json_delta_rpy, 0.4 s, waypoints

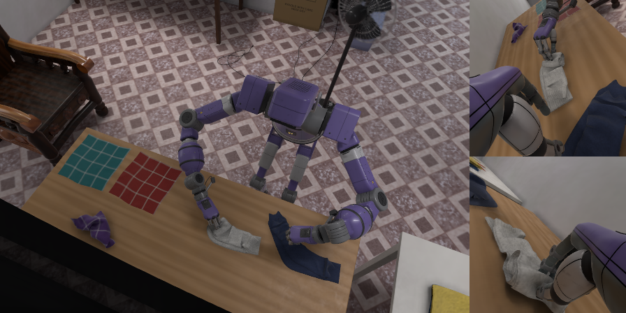R 558 -138 829, 29 39 -88, 52 71 48, 6, tips 15 35 125, 24 56 126, 6 55 127, -10 41 58. L 512 194 962, 1 0 -100, -26 97 0, 24, tips 15 -19 124, 15 -74 125, 7 -43 74, -10 -40 66. Base. Camera 948 116 2184, -47 -21 -86, -43 90 1

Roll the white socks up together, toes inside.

{"right": {"position": {"x": 4.3, "y": 6.1, "z": 13.3}, "rotation": {"roll": -10.1, "pitch": 7.3, "yaw": 3.1}, "grip": 0.00, "thumb": {"thumb_x": 2.0, "thumb_y": 17.1, "thumb_z": -5.7}, "index": {"index_x": -1.8, "index_y": -8.0, "index_z": -2.8}, "middle": {"middle_x": -0.6, "middle_y": -8.0, "middle_z": -3.9}, "ring": {"ring_x": 0.0, "ring_y": 1.3, "ring_z": -1.7}}, "left": {"position": {"x": -0.1, "y": 0.2, "z": 0.2}, "thumb": {"thumb_x": -0.1, "thumb_y": 0.3, "thumb_z": -0.3}, "index": {"index_x": -0.1, "index_y": 0.3, "index_z": 0.0}, "middle": {"middle_x": 0.0, "middle_y": -0.1, "middle_z": 0.2}, "ring": {"ring_x": 0.0, "ring_y": 0.0, "ring_z": 0.1}}, "base": {"forward": -0.1, "left": 0.2, "turn_left": 0.0}}
